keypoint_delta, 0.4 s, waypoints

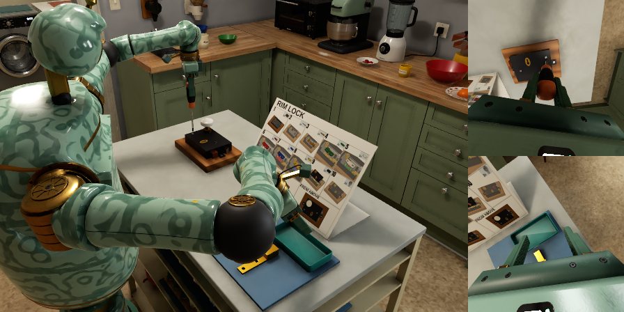R 162 624 739, 56 81 16, 26 1 -97, 70. L -158 550 1375, 0 100 -1, -22 0 97, 28. Base. Camera 797, 0 52 86, 100 0 0

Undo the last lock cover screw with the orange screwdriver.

R500500500 L499510498507500472494501528 B500500500
